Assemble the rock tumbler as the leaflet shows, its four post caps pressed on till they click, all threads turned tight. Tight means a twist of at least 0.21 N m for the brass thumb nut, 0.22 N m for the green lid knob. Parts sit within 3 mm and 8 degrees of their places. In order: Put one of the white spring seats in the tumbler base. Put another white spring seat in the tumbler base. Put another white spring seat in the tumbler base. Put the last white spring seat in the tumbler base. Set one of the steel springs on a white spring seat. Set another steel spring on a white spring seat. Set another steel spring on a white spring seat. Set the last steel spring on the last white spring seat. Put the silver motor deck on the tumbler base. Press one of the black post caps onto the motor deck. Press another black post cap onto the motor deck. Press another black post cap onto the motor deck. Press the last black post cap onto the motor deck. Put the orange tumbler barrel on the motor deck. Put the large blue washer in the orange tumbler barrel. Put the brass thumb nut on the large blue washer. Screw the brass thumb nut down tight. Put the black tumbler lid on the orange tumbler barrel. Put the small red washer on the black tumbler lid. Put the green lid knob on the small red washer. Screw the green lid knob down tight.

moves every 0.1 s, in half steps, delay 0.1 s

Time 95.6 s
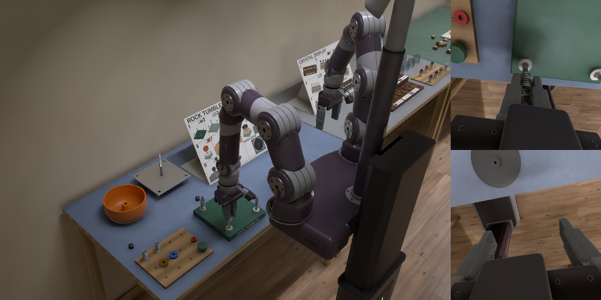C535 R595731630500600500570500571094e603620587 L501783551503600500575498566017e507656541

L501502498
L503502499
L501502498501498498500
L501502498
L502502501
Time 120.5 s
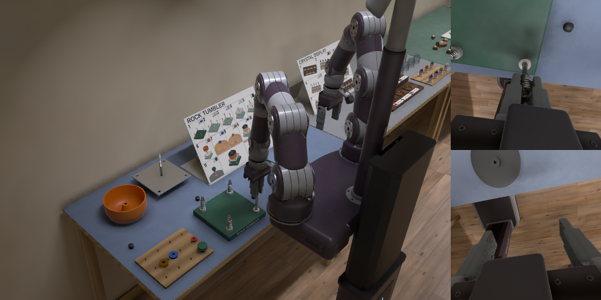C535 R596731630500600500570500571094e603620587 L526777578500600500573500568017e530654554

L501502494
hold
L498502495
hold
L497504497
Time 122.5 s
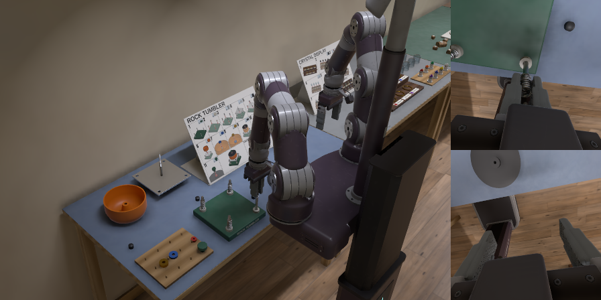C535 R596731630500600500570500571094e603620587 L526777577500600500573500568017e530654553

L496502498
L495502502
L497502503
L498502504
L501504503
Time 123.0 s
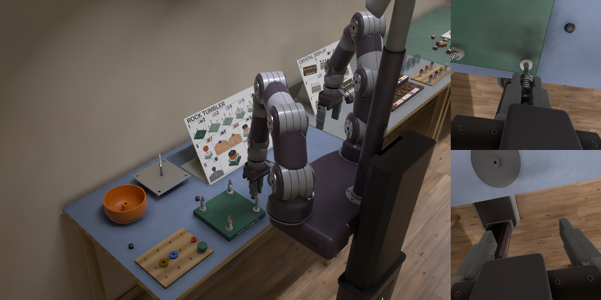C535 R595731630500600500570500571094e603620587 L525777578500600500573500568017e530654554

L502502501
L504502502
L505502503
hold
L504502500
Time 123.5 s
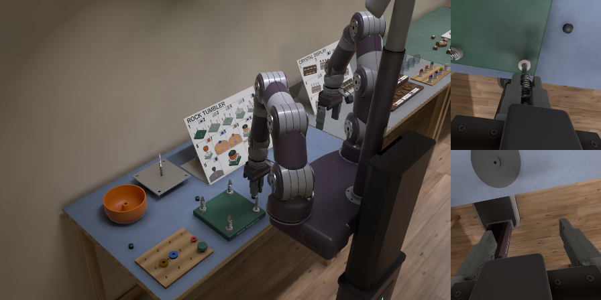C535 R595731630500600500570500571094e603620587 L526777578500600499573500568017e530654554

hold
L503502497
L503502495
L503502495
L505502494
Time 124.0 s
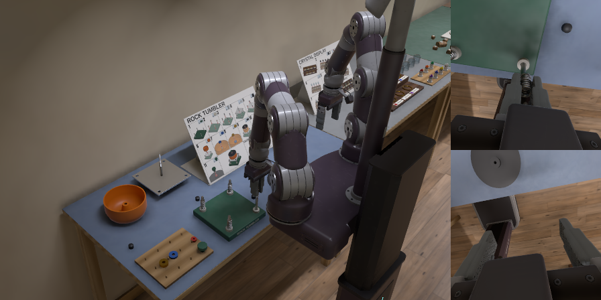C535 R595731630500600500570500571094e603620587 L526777578500600500573500568017e531654554

L504504491
L502502490
L502502490
L501504489
hold
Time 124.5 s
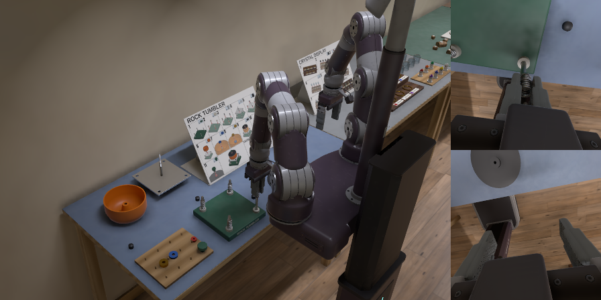C535 R596731630500600500570500571094e603620587 L527777578500600500573500568017e531654554

L500502491
L498502490
L497504492
hold
hold
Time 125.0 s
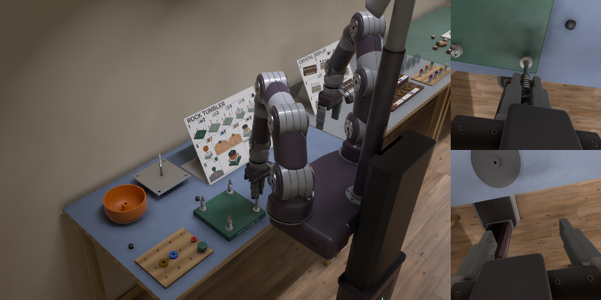C535 R595731630500600500570500571094e603620587 L526778576500600500573500568017e530654554

L501500498
L501502498
L501502498
L501502498
L499504497502500501500
L499504497
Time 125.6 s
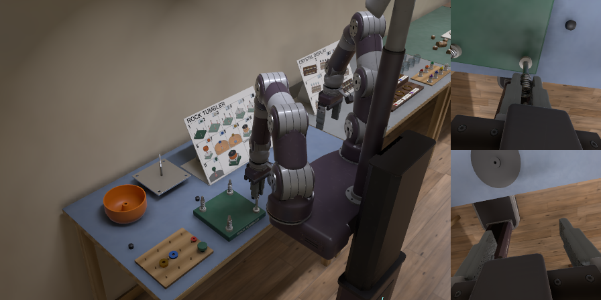C535 R595731630500600500570500571094e603620587 L526779577500600500573500568017e531655554

L499502497
L501502498
L501502498
L501504498502498501500
hold
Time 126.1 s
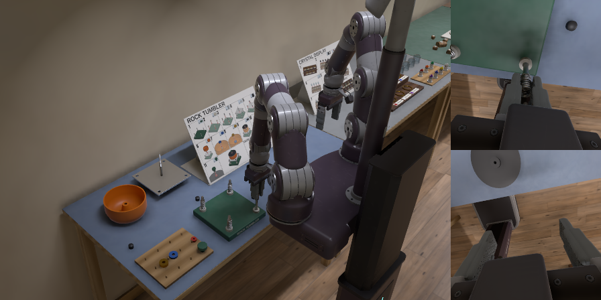C535 R595731630500600500570500571094e603620587 L526780577500600500573500568017e531656554

L499502497
L499502497
L499504497
L499504497
L499504497502500501500
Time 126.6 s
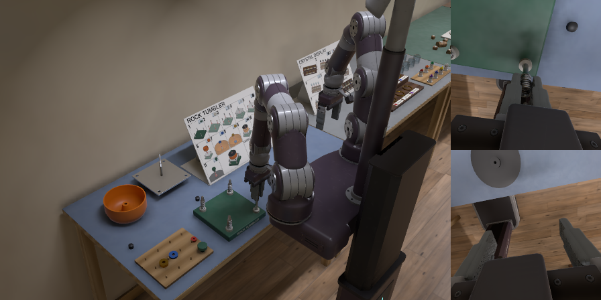C535 R595731630500600500570500571094e603620587 L526781577499600501573500569017e530657555

hold
L500502500
L500502500
L500504500
hold
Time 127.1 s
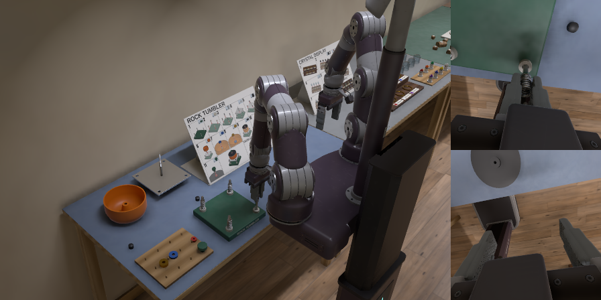C535 R595731630500600500570500571094e603620587 L526782577499600501573500569017e531657555

L499502497
L499502497
L499504497
hold
L498502499
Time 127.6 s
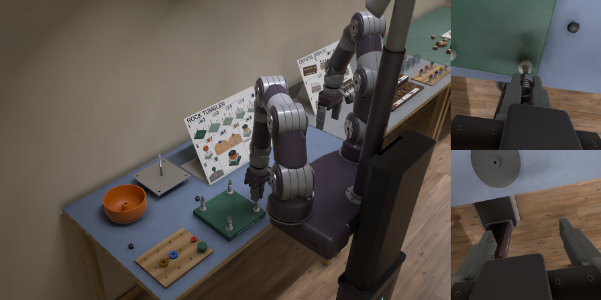C535 R596731630500600500570500571094e603620587 L526783577499600501573500569017e530658556

L501504498
L501504498502500501500
L499504497
hold
L498502499
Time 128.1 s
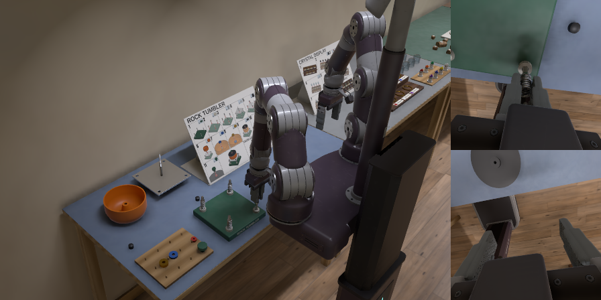C535 R595731630500600500570500571094e603620587 L526784577499600502573499569017e530659556

L500502500
L500504500
hold
L499502497
L499502497
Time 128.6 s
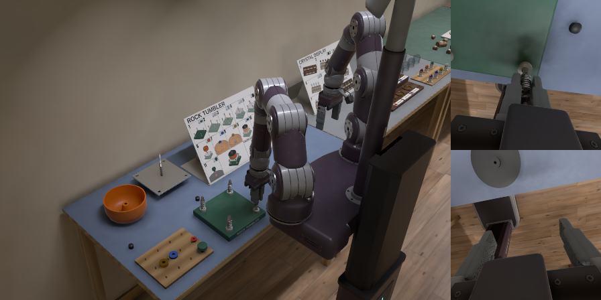C535 R595731630500600500570500571094e603620587 L526785577499600502573500569017e530660557

L501504498
hold
L499502497
L498502499
L499504497
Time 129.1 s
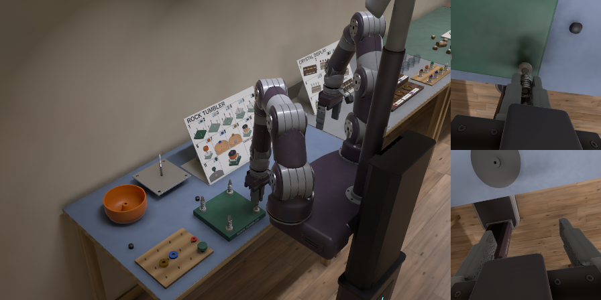C535 R595731630500600500570500571094e603620587 L526786577499600502573499569017e530661557

hold
L499504497
hold
L500502500
L501502498
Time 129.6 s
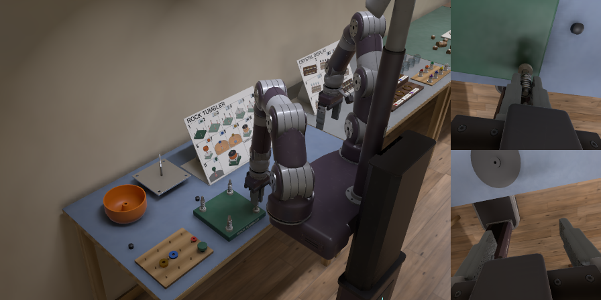C535 R595731630500600500570500571094e603620587 L526787577499600502573499569017e530662557

L501504498502500501500
hold
L498502499
L498502499
L499502497
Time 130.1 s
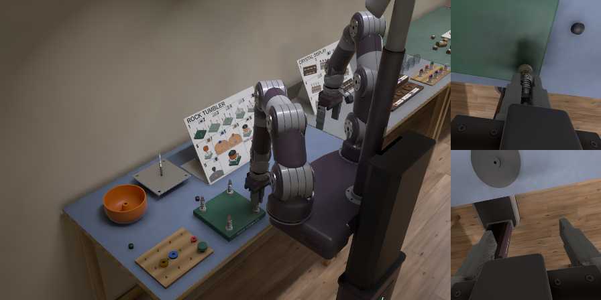C535 R595731630500600500570500571094e603620587 L526789577499600502573499569017e530663558

L499504497
hold
L501502498
L500502500502498501500
L499504497
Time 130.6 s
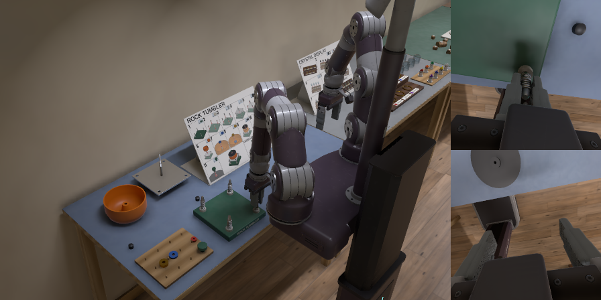C535 R595731630500600500570500571094e603620587 L526790577499600502572499569017e530664558

hold
L498502499
L500502500
L501504498
hold
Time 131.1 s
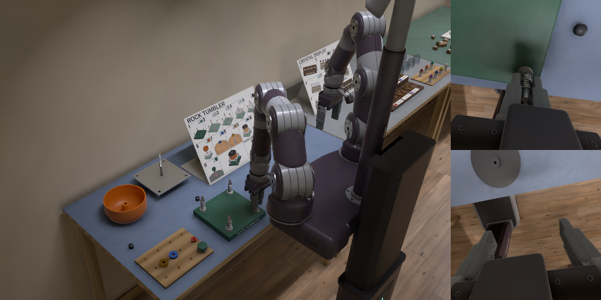C535 R595731630500600500570500571094e603620587 L526791576498600503572499569017e530665558

L499502497
L498502499
L499504497
hold
L498502499
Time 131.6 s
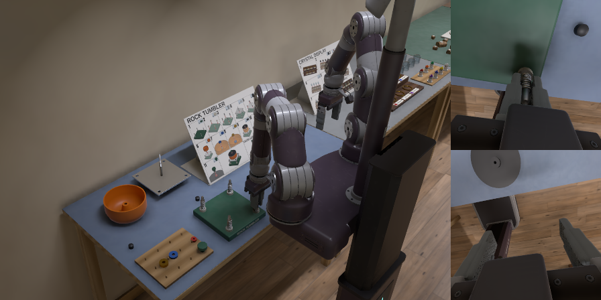C535 R596731630500600500570500571094e603620587 L526792576498600503572499569017e530666558

L500502500
L500504500
L501506498502500501500
hold
L499504497
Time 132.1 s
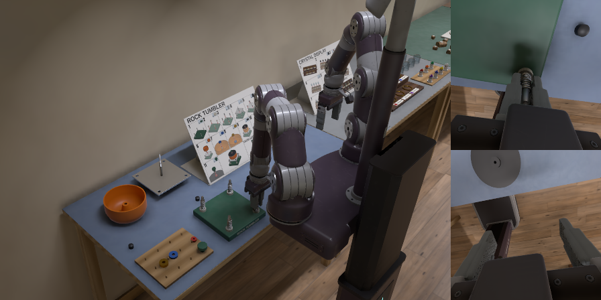C535 R596731630500600500570500571094e603620587 L526792576498600503572499570017e530666558

L499504497500500500500
hold
hold
L499498497
hold
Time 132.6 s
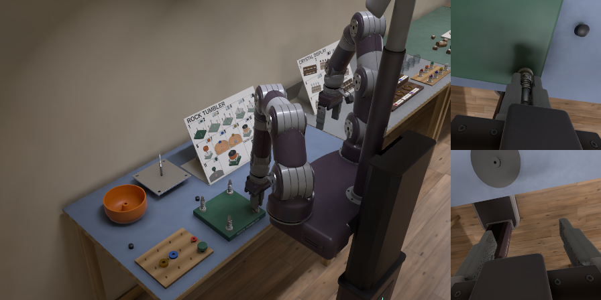C535 R596731630500600500570500571094e603620587 L526792576498600503572499570017e530666558

hold
hold
L501500498500500500510
hold
hold
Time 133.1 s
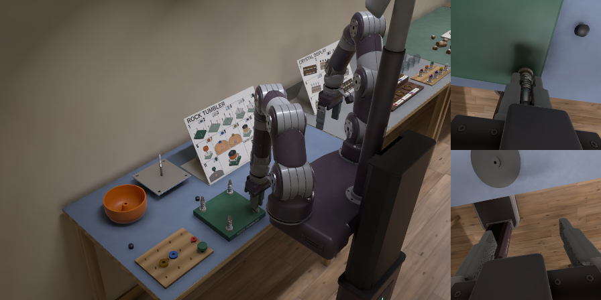C535 R595731630500600500570500571094e603620587 L526792576498600503572500570027e530666558

L499498497
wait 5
L498500495
hold
hold
hold
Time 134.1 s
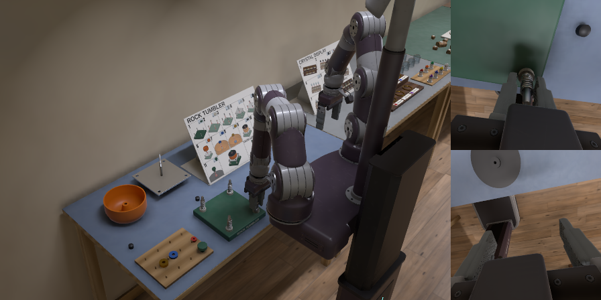C535 R595731630500600500570500571094e603620587 L526792576498600503572499570027e530666558

L501486498
L501472498
L501448498
L497432497
L482440501
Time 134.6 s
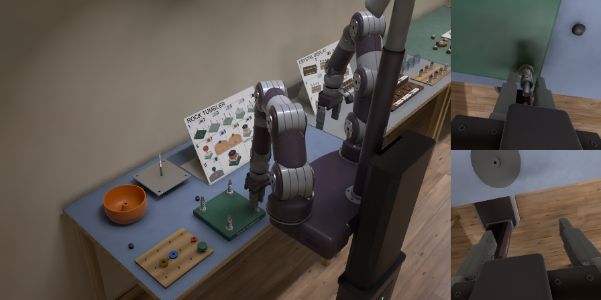C535 R595731630500600500570500571094e603620587 L526784576498600503572499569027e531658555

L464458507500500500505
L433470516498500499500
L409474522
L395476527498500499500
L390476529
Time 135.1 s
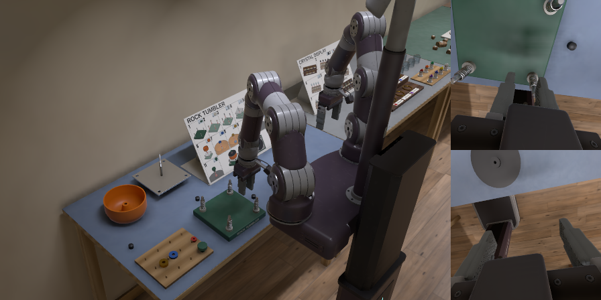C535 R596731630500600500570500571094e603620587 L513775580499600503572499569032e523653552

L390474529497500501500
L388472528
L388472528497500501500
L391474527
L398478526
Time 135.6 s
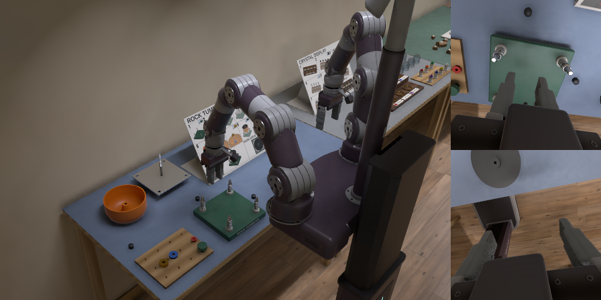C535 R595731630500600500570500571094e603620587 L484769588500600501572499569032e507656550

L408478524500500500500
L432484515
L456490509
L480494504
hold
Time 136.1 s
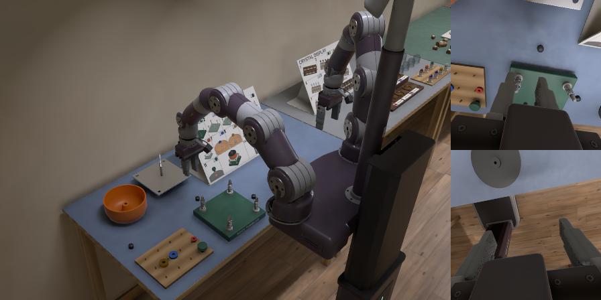C535 R595731630500600500570500571094e603620587 L464764593501600500572499569032e497663551

hold
hold
hold
hold
B503500500
B512500500
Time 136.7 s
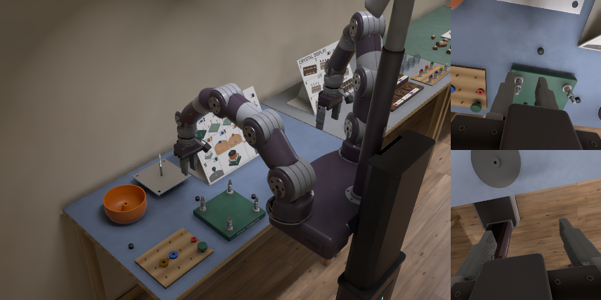C535 R595731630500600500570500571094e603620587 L463764594500600500572499569032e497663551

B524500500
B536500500
B546500500
L494504504 B553500500
B557500500
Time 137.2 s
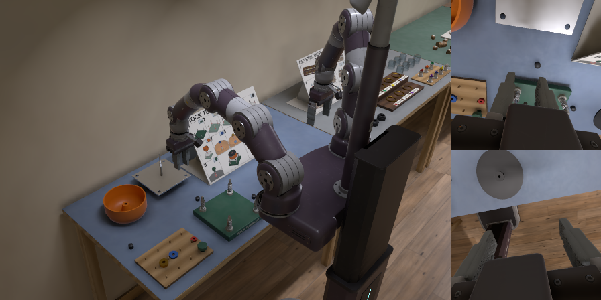C535 R583731642500600500570500571094e589620601 L451764606500600500572499569032e483664565

B558500500
B554500500
B548500500
B540500500
B529500500
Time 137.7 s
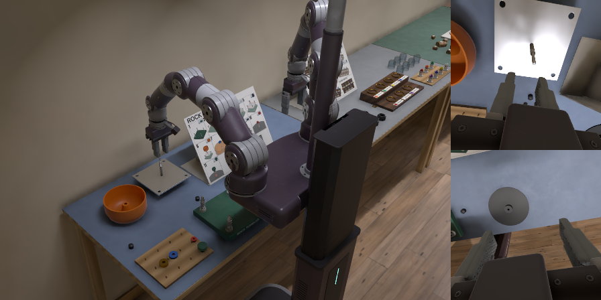C535 R563731662500600500570500571094e570620620 L430764626501600500572499569032e464663584

B516500500
hold
hold
hold
hold
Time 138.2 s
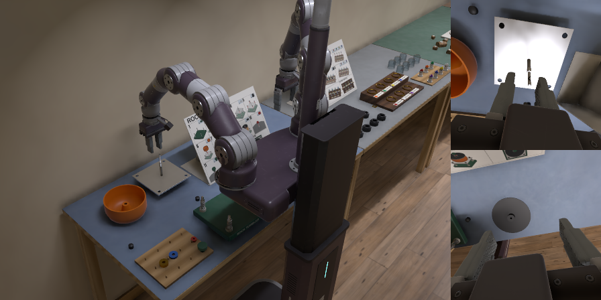C535 R559731666500600500570500571094e567620622 L427764630500600500572499569032e461663586

hold
hold
hold
hold
hold
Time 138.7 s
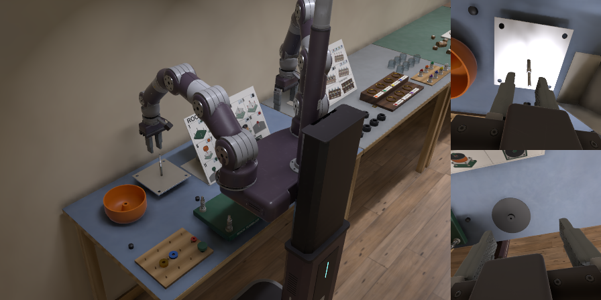C535 R559731666500600500570500571094e567620623 L426764630501600500572499569032e461663587

hold
hold
hold
hold
hold
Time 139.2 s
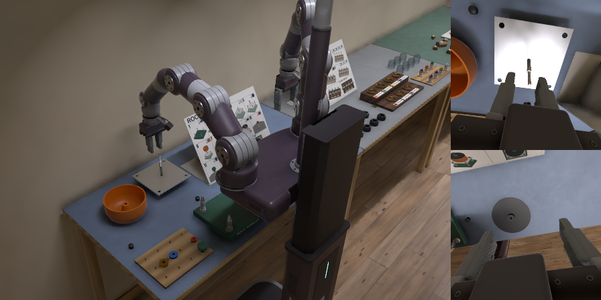C535 R559731666500600500570500571094e567620623 L427764630501600500572499569032e461663587

hold
L511502494
L521508492
L520520494
L515532496
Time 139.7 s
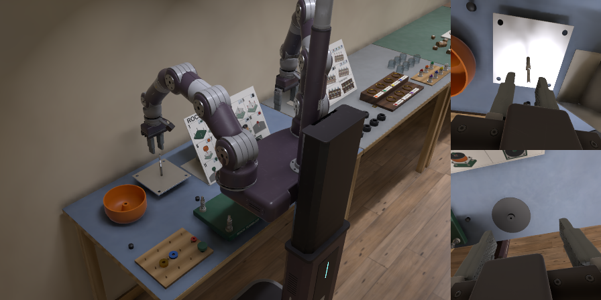C535 R559731666500600500570500571094e567620623 L429765629501600500572499569032e462663587

L509552495
L503566497
L501568498
L500562500
L500544500
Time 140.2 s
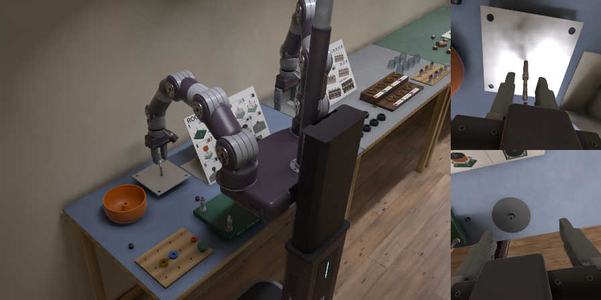C535 R559731666500600500570500571094e567620623 L431779629501600500572500569032e461672590

L501526498
L499508497
hold
L501498498
L501498498500500500468
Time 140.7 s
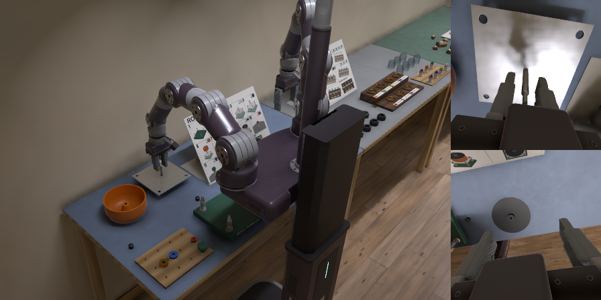C535 R559731666500600500570500571094e567620623 L431786629500600500572500569032e460677591

hold
hold
hold
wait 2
L502486496
L507472490
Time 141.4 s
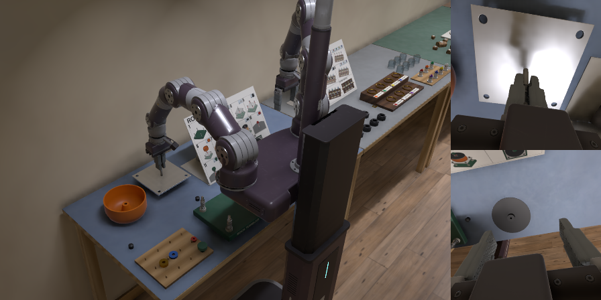C535 R559731666500600500570500571094e567620623 L431786629501600500572500569009e460677591

L517462473
L533460452
L549452428500502500500
L557450414
L565454407
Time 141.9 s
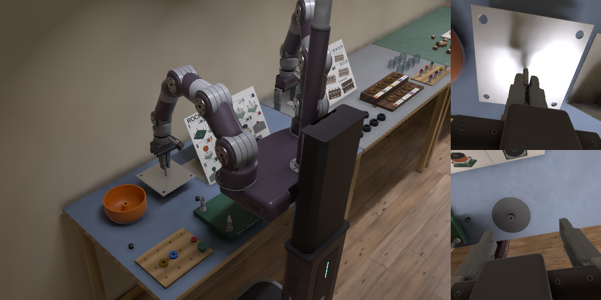C535 R559731666500600500570500571094e567620623 L439777617499600501573500569009e463665586

L569456413
L579452429497502497500
L590448449
L599446482498502499500
L599446515
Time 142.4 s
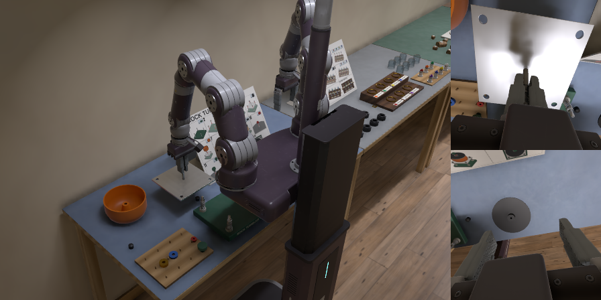C535 R559731666500600500570500571094e567620623 L462765599500600500573500568009e478643575

L597450543500502500500
L589456561500502500500
L585458568500502500500
L579460567
L566470557
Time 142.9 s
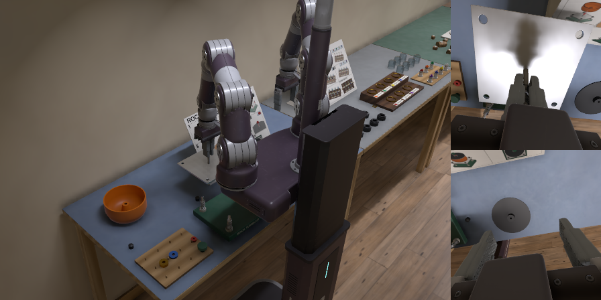C535 R559731666500600500570500571094e567620623 L485755614500600499574500567009e494638577

L549484542503502499500
L529502524
L513514510500502500500
L504510502
hold
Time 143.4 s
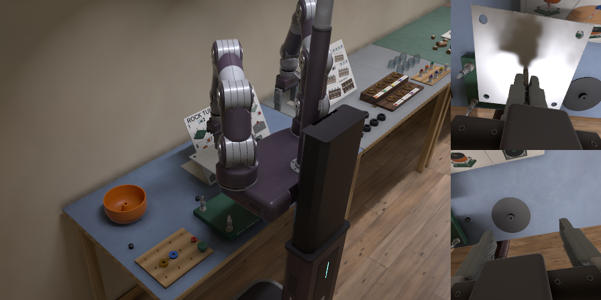C535 R559731666500600500570500571094e567620623 L492756620500600500575500566009e498641582

hold
hold
L501494498 B496500500
B485500500
B470500500
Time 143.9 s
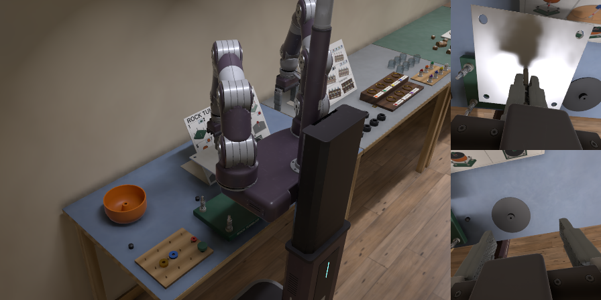C535 R560732665501600500570500571094e569620621 L493757620501600499575500566009e499641580

B456500500
B447500500
B442500500
B444500501
B452501501
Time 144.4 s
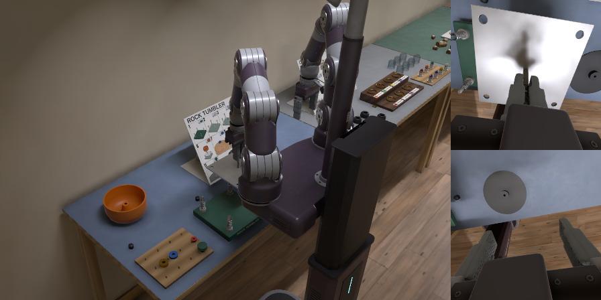C535 R581731645500600500570500571094e588620602 L514756599500600500575500566009e519641561

B465501500
B481500500
hold
hold
hold
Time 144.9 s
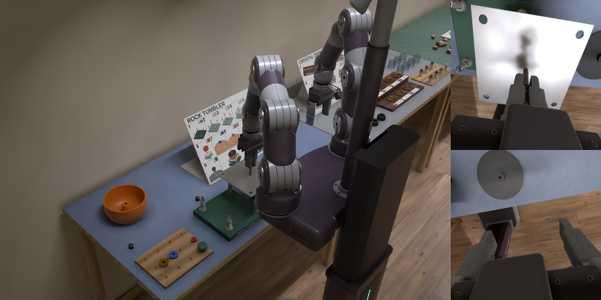C535 R586731639500600500570500571094e594620596 L520757593500600500575500566009e525641554

hold
hold
hold
hold
hold
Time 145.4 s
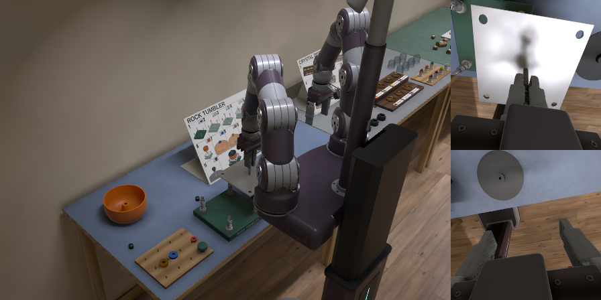C535 R587731638500600500570500571094e594620595 L520756593500600500575500566009e525641554

hold
hold
hold
hold
hold
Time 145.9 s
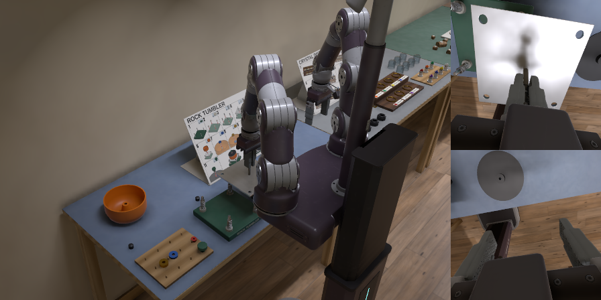C535 R586731639500600500570500571094e594620595 L520757593500600500575500566009e525641554

hold
hold
L492494490
L482494481
L463494465
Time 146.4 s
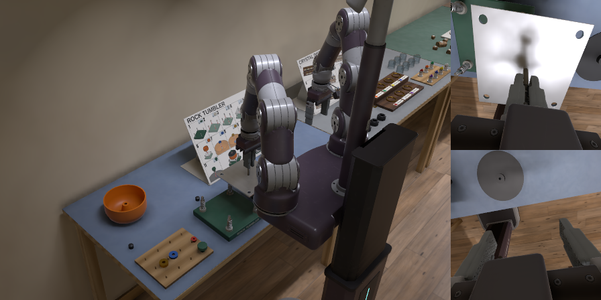C535 R586731639500600500570500571094e594620595 L518757592500600500575500566009e525641554

L448496454
L437498445
L436500442
L448512454
L469526468
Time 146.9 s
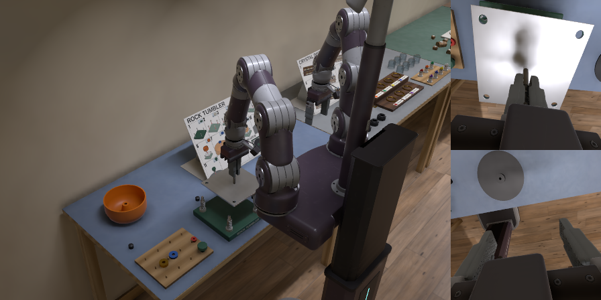C535 R586731639500600500570500571094e594620595 L504758580500600500575500566009e517639549

L485538484
L496540494
L501532498
L502518496
L501508498
